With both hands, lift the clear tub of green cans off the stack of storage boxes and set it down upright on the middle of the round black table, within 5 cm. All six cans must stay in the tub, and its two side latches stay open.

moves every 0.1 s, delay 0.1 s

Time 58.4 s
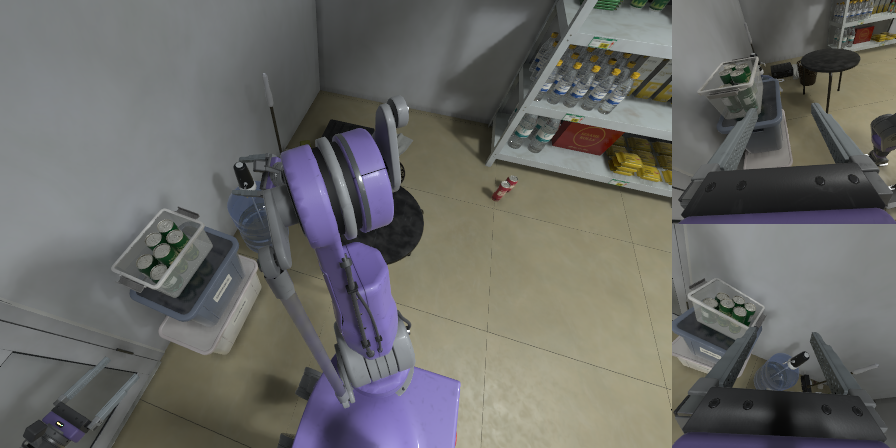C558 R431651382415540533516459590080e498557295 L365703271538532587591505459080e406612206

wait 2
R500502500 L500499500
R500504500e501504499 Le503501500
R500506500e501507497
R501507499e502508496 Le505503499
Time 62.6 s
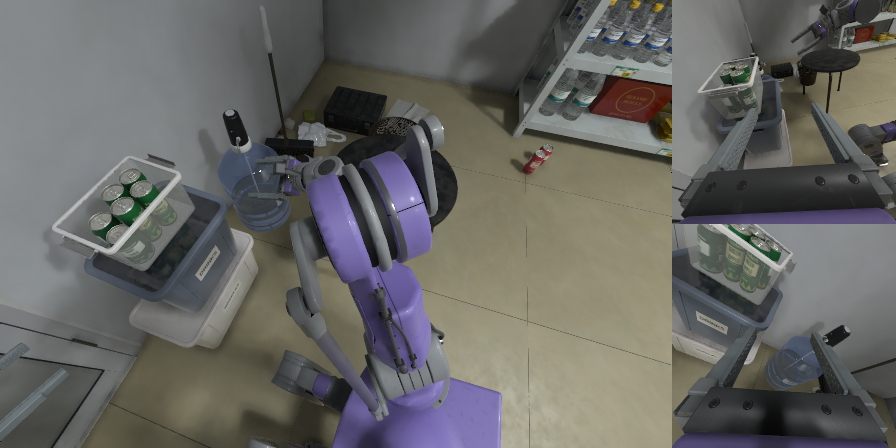C558 R443649378415540533516459590080e504556286 L376633268538532587591505459080e446571198

R500504500
hold
hold
R497499500501499498460 L500502504500497503460
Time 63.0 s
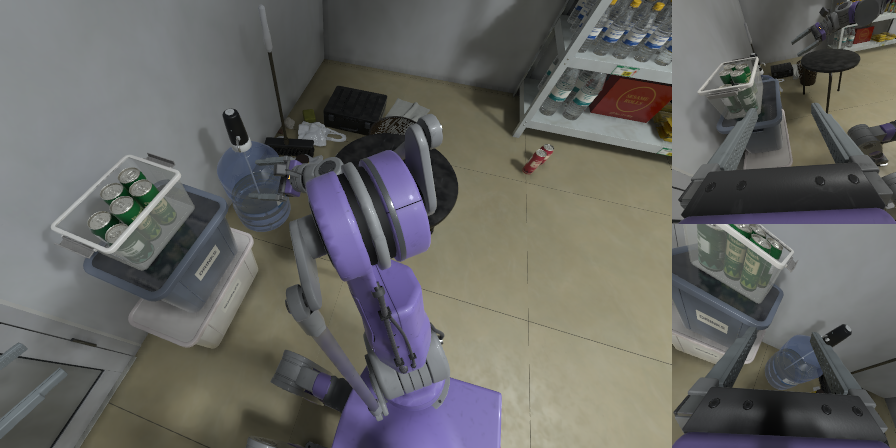C558 R443649378415540533516459590080e504556287 L377633267538532587591505459080e446571198

R494498499502497496460 L500504508500494507460
R491497498502496494460 L500505512499491510460
R488496498503495493467 L500505514499488512468
R487495498503494492500 L500506515499488514500
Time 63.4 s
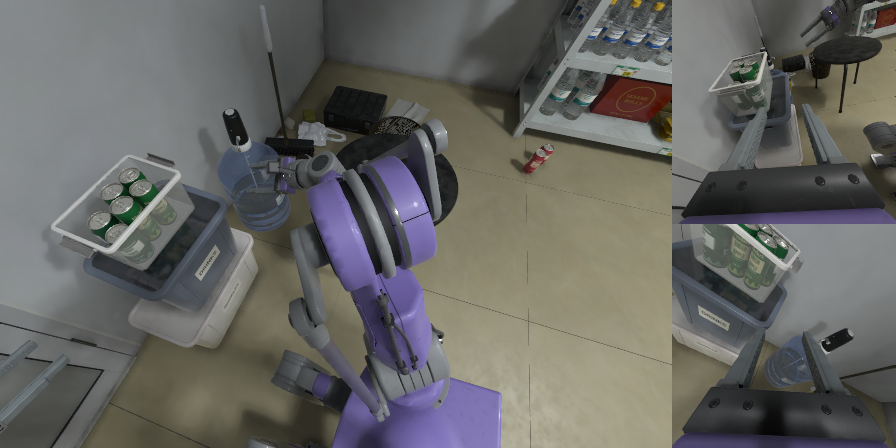C558 R440648377416546531509456589047e505556284 L376634272524536590594516468044e451567198

R487495498503494492500 L500506516499488515500
R486495497504494492500 L500506516498488515500
R486495498504494492500 L501505516498488515500
R486495498504493491500 L501505516498489515500
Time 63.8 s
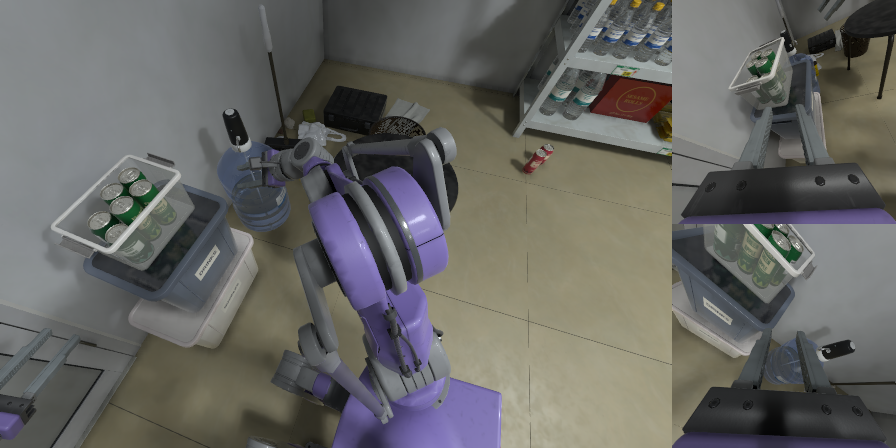C558 R434646376420554526495451587036e505555280 L376637279499540592592536485034e461561197

R485495498504493491500 L500505516498490515500
R485494497505493492500 L501506516498490516500
R485494498505493492500 L501505516498490516500
R485494498505492491500 L501505517498490516500
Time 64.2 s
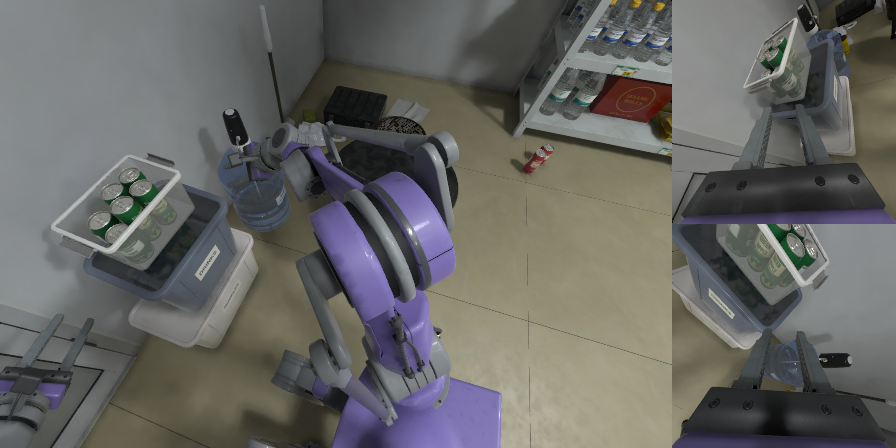C558 R428643375425563521479447582036e506554279 L377639286476540588582557497034e469558197

R485494498505492491500 L501505517498490515500
R485494498505492491500 L502505517498490515500
R484494498505491492500 L502505517497490516500
R484494498505491492500 L502504517497490516500
